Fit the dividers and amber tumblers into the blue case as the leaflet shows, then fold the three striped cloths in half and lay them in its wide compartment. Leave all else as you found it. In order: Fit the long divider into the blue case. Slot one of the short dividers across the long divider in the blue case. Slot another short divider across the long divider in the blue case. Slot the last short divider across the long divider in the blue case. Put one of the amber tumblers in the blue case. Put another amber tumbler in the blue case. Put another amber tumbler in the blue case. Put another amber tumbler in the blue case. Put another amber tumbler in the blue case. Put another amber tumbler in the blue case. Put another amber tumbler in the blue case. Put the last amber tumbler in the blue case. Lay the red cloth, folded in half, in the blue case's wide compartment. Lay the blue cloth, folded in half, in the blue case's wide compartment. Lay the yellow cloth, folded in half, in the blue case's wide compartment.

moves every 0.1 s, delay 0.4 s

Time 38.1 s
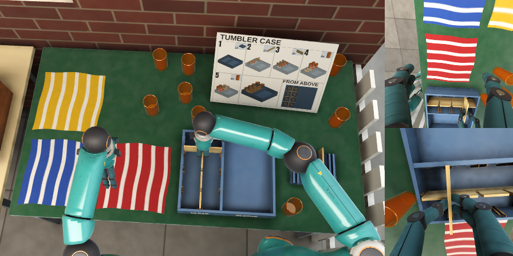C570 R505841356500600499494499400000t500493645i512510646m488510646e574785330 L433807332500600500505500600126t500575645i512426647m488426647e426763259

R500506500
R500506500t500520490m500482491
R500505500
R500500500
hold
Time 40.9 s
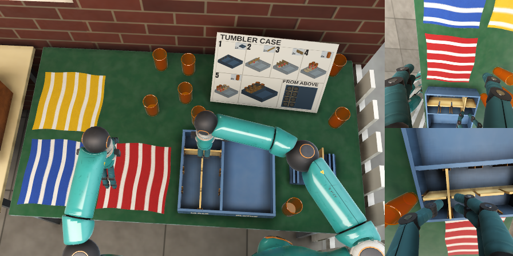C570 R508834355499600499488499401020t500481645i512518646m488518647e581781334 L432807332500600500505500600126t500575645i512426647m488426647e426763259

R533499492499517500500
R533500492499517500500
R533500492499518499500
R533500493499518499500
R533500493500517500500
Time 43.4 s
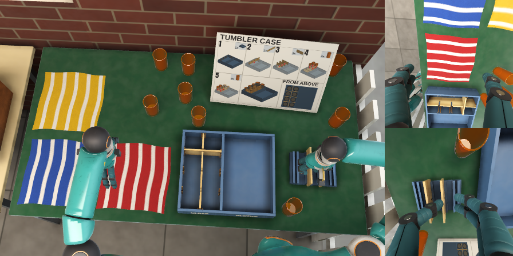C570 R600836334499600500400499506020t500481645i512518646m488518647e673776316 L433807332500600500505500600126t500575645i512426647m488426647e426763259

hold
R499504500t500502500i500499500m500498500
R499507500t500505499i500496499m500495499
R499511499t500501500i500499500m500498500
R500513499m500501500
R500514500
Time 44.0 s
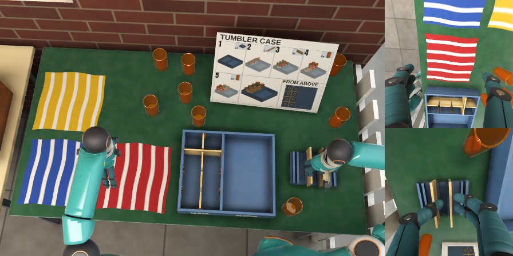C570 R602837334499600500400499506020t500481645i512518646m488518647e674776314 L433807332500600500505500600126t500575645i512426647m488426647e426763259

R499514500
R499513500
R500511500e499501501
R500508499
R500505500
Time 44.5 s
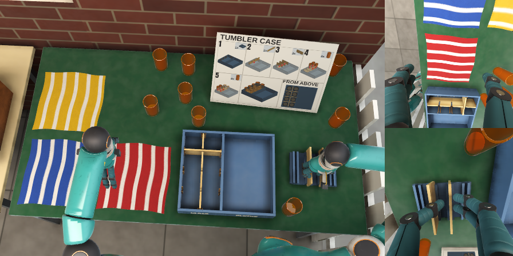C570 R602844334499600500400499506017t500482645i512516646m488517647e674779315 L433807332500600500505500600126t500575645i512426647m488426647e426763259

hold
hold
hold
Rt500504500i500496500m500495500
hold
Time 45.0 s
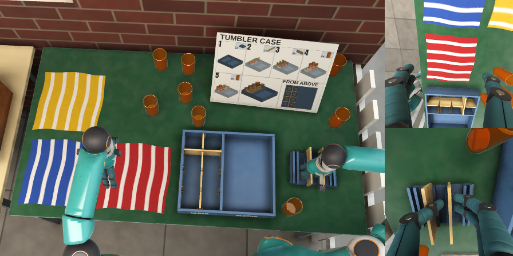C570 R601849334499600500400499506017t500482645i512516646m488517647e673780315 L433807332500600500505500600126t500575645i512426647m488426647e426763259

Rt500504500i500496500m500495500
Rt500504500i500496500m500495500
Rt500504500i500496500m500495500
Rt500504500i500496500m500495500
Rt500504500i500496500m500494500
Rt500499500i500498500m500499499
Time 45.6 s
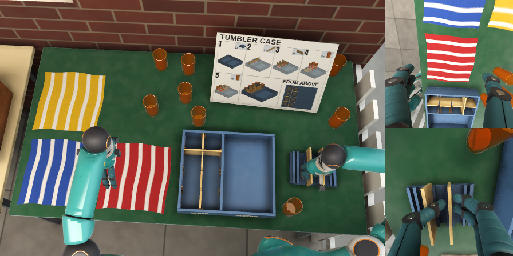C570 R601849334499600500400499506008t500487645i512512646m488512647e673780315 L433807332500600500505500600126t500575645i512426647m488426647e426763259

Rt500507497i500495498m500493497
Rt500516492i500489495m500488494
Rt500522488i500485492m500483492
hold
Rt500520489i500484492m500482491
hold
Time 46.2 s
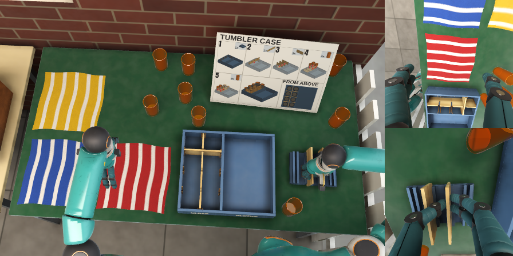C570 R601849334499600500400499506002t500489645i512509646m488508647e673780315 L433807332500600500505500600126t500575645i512426647m488426647e426763259

hold
Rm500483492
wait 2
R501495500
R501490500
R500482500
R499475500
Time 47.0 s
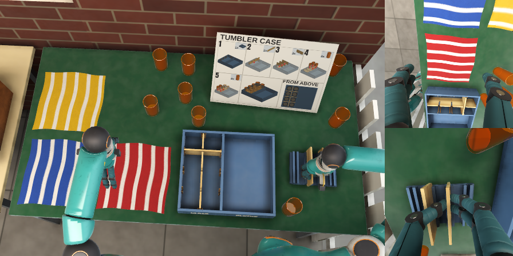C570 R601849334499600500400499506000t500491645i512508646m488508646e673780315 L433807332500600500505500600126t500575645i512426647m488426647e426763259

R496465503500498500500
R491460507500496499500
R479467514500491499500
R467478520500486500500
R463487519500484500500
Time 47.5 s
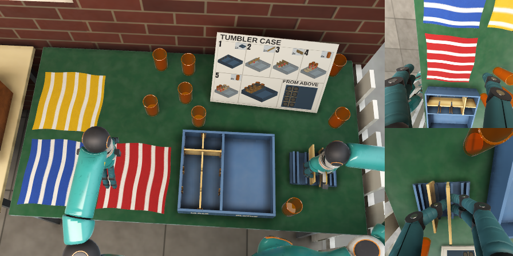C570 R601837334499600500400499505000t500491645i512508646m488508646e673776315 L433807332500600500505500600126t500575645i512426647m488426647e426763259

R463492513500483500500
R464496506500482500500
R466499500501483500500e467503518
R466501498501483501500e468502515
R466500498500483501500e469502513
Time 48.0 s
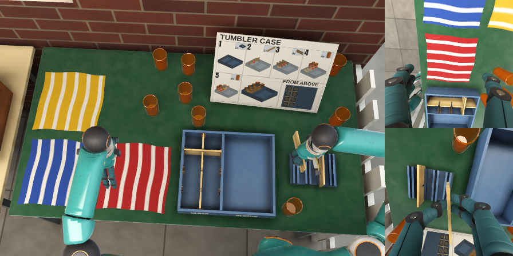C570 R584825342500600499402500480000t500491644i512508646m488508646e657777328 L433807332500600500505500600126t500575645i512426647m488426647e426763259

R467501497500483500500
R467500497501483500500
R467501497500482500500
R466500498500482501500
R466501498500483501500
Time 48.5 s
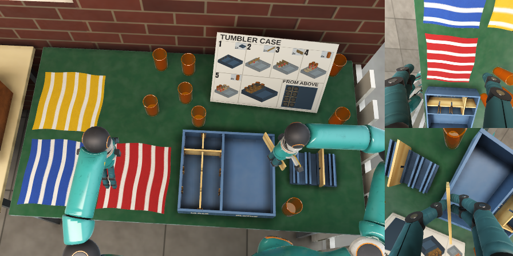C570 R565825342500600500414500449000t500491644i512508646m488508646e639779337 L433807332500600500505500600126t500575645i512426647m488426647e427762259

R467501498501483501500
R467501498501483501500
R467501497500483500500
R466500497500483500500
R466500498500483501500
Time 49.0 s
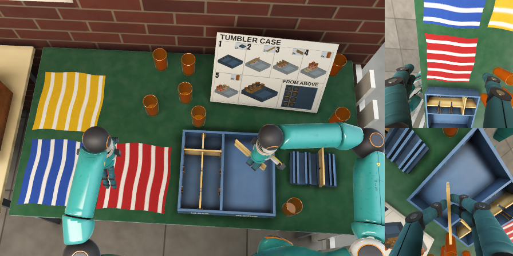C570 R547825340500600500436500423000t500491644i512508646m488508646e620781340 L433807332500600500505500600126t500575645i512426647m488426647e427762259

R467500498501482501500
R467501497501482501500
R466501497500483500500e468495494
R467502498500484500500
R473507498501485501500
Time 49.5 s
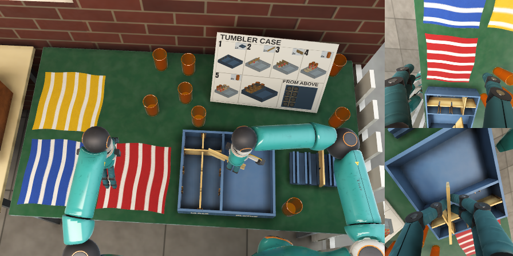C570 R528826339500600500464500407000t500491644i512508646m488508646e602781340 L433807332500600500505500600126t500575645i512426647m488426647e427762259

R480512498501488501500
R490516499500493501500
R497516499
R501510500
R501503500500500500500
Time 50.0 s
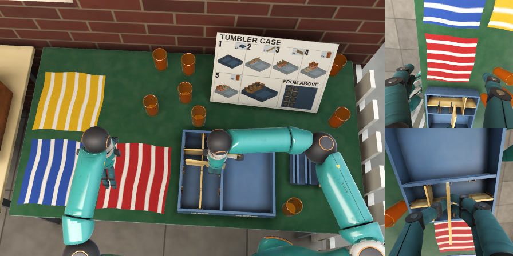C570 R513829338500600500493500400000t500491644i512508646m488508646e587781336 L433807332500600500505500600126t500575645i512426647m488426647e426763259

hold
hold
hold
R500501499
hold
R500502499
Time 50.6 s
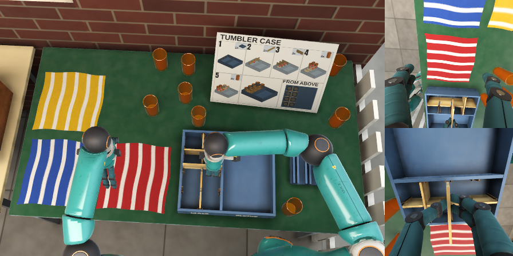C570 R512833338500600500495500400000t500491644i512508646m488508646e587783336 L433807332500600500505500600126t500575645i512426647m488426647e426763259

R500502500
R500503500
R500503500
R500503500
R500504500
R500505500
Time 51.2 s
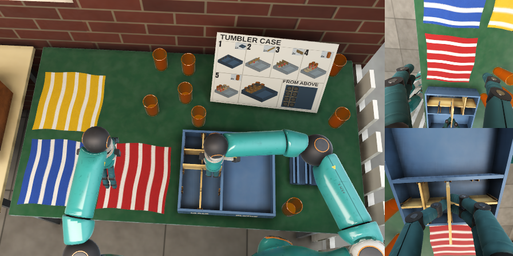C570 R512834337500600500495500400000t500491644i512508646m488508646e587784336 L433807332500600500505500600126t500575645i512426647m488426647e426763259

R500506500
R500506500
R500505499
R500505499
R500505500
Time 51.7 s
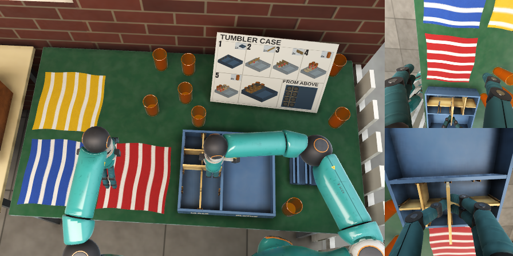C570 R512837337500600500495500400000t500491644i512508646m488508646e587785336 L433807332500600500505500600126t500575645i512426647m488426647e426763259

R500505500
R500505500
R500506500
R500506500
R500506500
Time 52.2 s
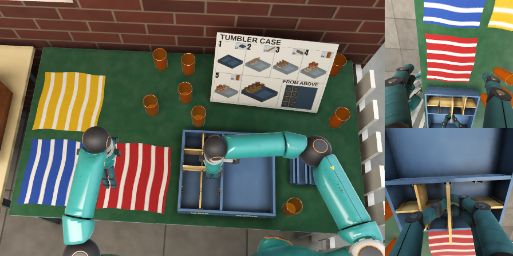C570 R512840337500600500495500400000t500491644i512508646m488508646e587787336 L433807332500600500505500600126t500575645i512426647m488426647e426763259

R500505500
R500505500
R500505500
R500505500499500500500
R500505500
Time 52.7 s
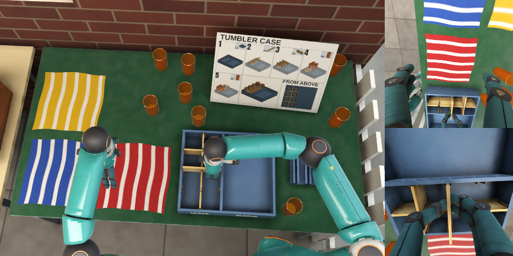C570 R512843337500600500495500400000t500491644i512508646m488508646e587789336 L433807332500600500505500600126t500575645i512426647m488426647e426763259

R500505500t500519490m500482491
R500506500
R500506500
R500505500
R500505500
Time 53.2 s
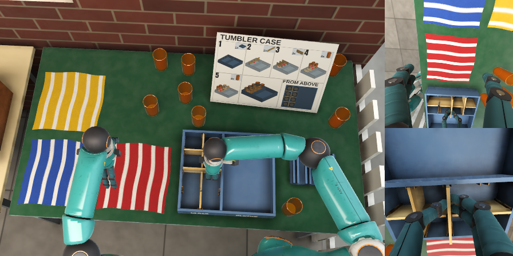C570 R512846337500600499495499400000t500491644i512508646m488508646e587791336 L433807332500600500505500600126t500575645i512426647m488426647e426763259

R500506500
R500506500
R500505500
hold
R500500500
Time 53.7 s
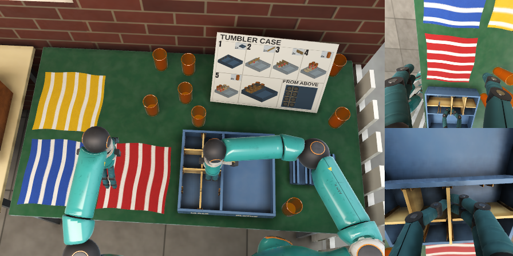C570 R512849337500600499495499400000t500491644i512508646m488508646e587792335 L433807332500600500505500600126t500575645i512426647m488426647e426763259

hold
hold
hold
hold
hold
Rt500515493i500488495m500486494
